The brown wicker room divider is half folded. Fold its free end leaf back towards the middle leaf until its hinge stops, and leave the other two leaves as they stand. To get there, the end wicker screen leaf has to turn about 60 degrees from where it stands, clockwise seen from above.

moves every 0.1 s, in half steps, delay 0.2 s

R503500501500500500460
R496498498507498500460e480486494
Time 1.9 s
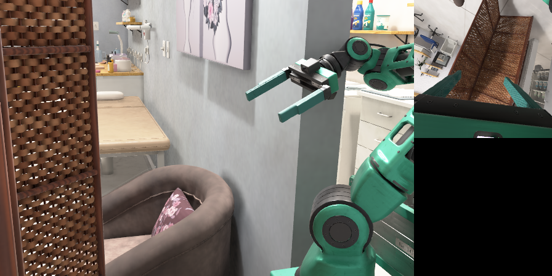C514 R536548504416543466546521414128e646508454

R485500495517494501460e485490491
R466504491533488500500e468480483
R446506487550480501468e437462469
R426510486565472501500
R415512486576462503500
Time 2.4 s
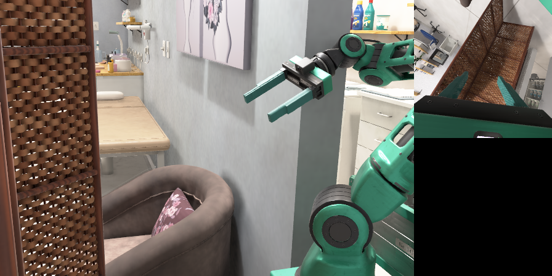C514 R531548503418548468551534421088e645508452

R404512488579454504500
R403510494577448505500
R397512500577442505500
R403510505574440507500
R402508511570438509500
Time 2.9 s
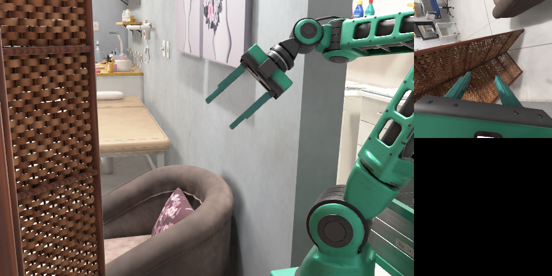C514 R507552500428565476569570483072e626497448

R399508517570434512500
R400508522566432514500
R401506528563430516500
R403506534560430519500
R401506538558428520500
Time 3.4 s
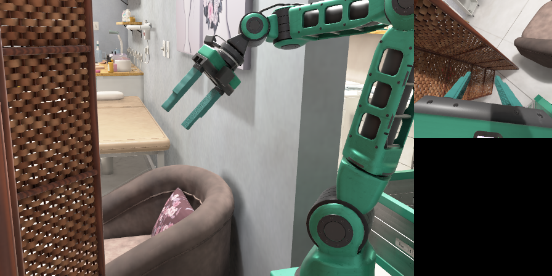C514 R481555504435573479549561562072e605489456

R404504543556428524500
R406506546552430526500
R414504548548436526500
R429502541540446524500
R449500535527460520500
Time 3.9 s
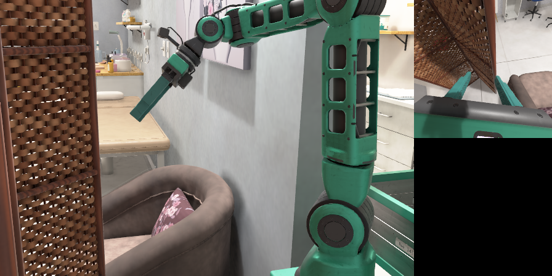C514 R456557514436573474486523596072e576486471

R464502526520474516500e441512538
R479500516511486510500e464510526
R494496506503494505500
hold
hold
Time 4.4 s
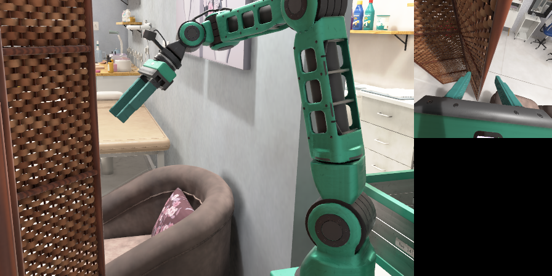C514 R445558520435570470459500591072e561488481

hold
hold
hold
R506496501
hold
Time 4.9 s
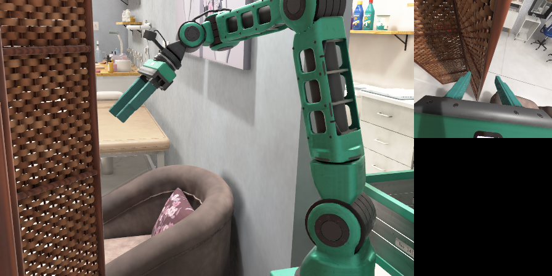C514 R445558520435569470459501591072e560488482

hold
hold
R492498498
R477498494
R458500487
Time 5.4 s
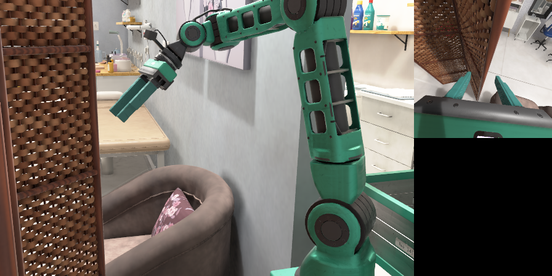C514 R445557520435569470459501591072e561488481

R447498484503500501500
R445500481
R456496483501500502497
R467498486
R483498492
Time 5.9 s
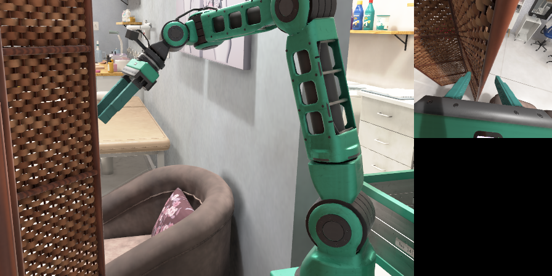C514 R433557516435570470458500591072e556489482

R498498489
R514498489500502500497
R527498483500504500500
R539498475500504500497
R547496462500506500500
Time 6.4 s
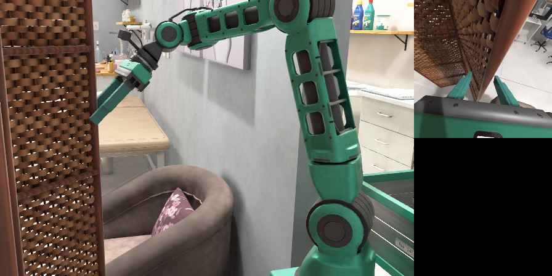C514 R431558513434570471459500591066e555489481

R555496453500506500497
R561496439500506500500
R564498433500508500497
R564498423500508500500
R560498423500508500497
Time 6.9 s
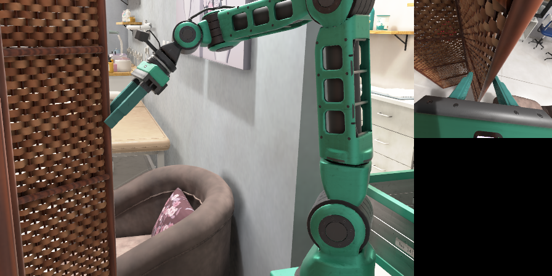C514 R444558502433569475465500594057e572486472

R556498421500508500500
R552498419502508499497
R550498415502508499500
R546498413500508500497
R541496412500508500500
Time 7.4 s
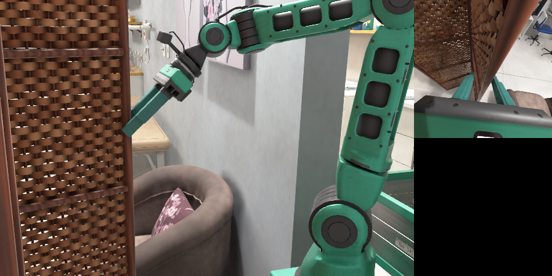C514 R458558482431569480472499596052e598487460

R535496411499508498497
R532496406499508498500e527510480
R527498409500508500497
R525498406500508500500
R520498409500508500497
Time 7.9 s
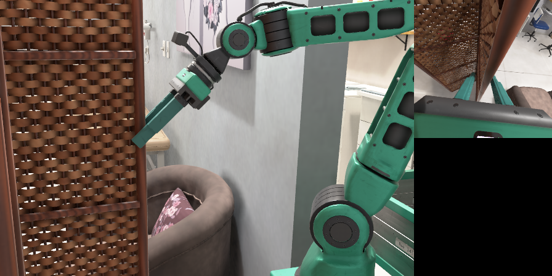C514 R467558459430570486481500598044e618493453

R516498406500508500500
R511498410500506500497
R508498416498506501500
R503496424498506501497e462484489
R501498435500506500500
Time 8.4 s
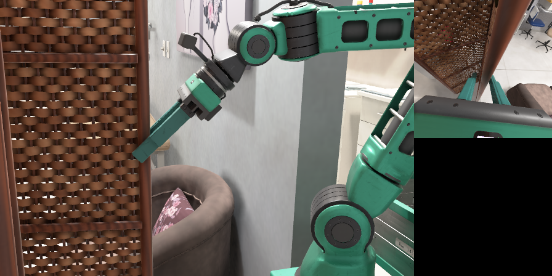C514 R471558436429570492488499599038e626497450

R498498442500504500497
R498498456498504501500
R498498463498502501497
R500498474500502500500
R500498481500500500497
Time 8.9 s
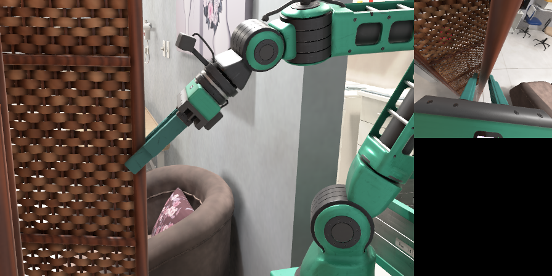C514 R470558421428569495494500600030e625497448

R501498490500500500500
hold
hold
hold
hold
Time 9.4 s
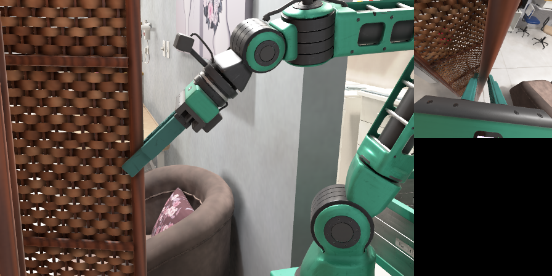C514 R470558418428570497495500600029e623496447

R502498496500498500540
R502498496500498500540
R502498496498496501540
R501498497499496503540
R502498499501498502535
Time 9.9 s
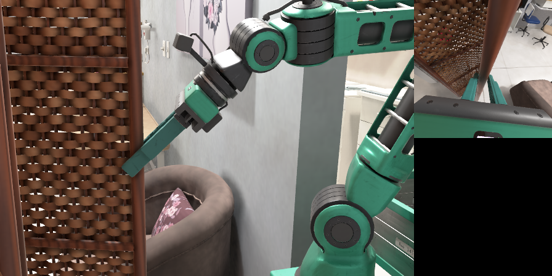C514 R470558418429570497496500600028e623496447

hold
R505496504
R515498505
R531498504500500500540
R555498505500500500540
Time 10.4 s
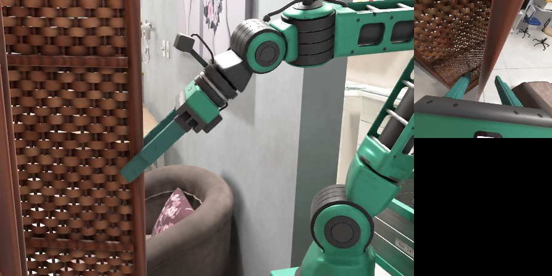C514 R470558417428569496494500600072e623496447

R574498507500500500513
R590498506e550526504
R589498505e551530505
R574498504e534522504
R549500502e509506503
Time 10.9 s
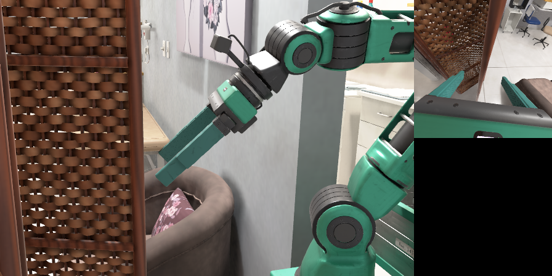C514 R486558419428569496494500600115e637503449

R524498501e486490497
Re474482493
R503498501
hold
hold
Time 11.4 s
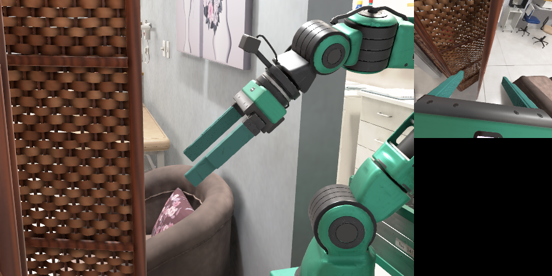C514 R495558419428569496494500600115e648510452

hold
hold
hold
hold
hold
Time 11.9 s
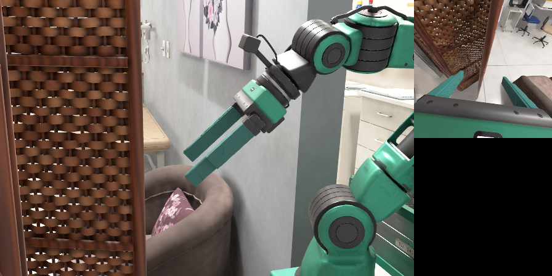C514 R495558419428569496494500600115e648510452

hold
hold
hold
hold
hold
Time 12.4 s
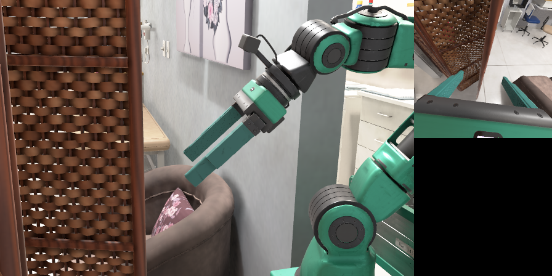C514 R495558419428569496494500600115e648510452

hold
hold
hold
hold
hold
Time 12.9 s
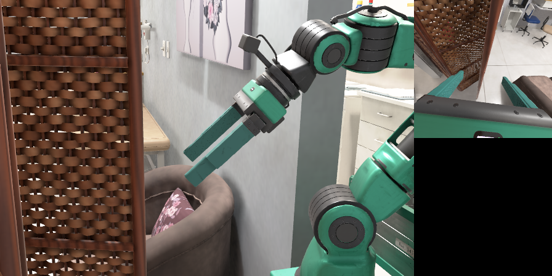C514 R495558419428569496494500600115e648510452

done
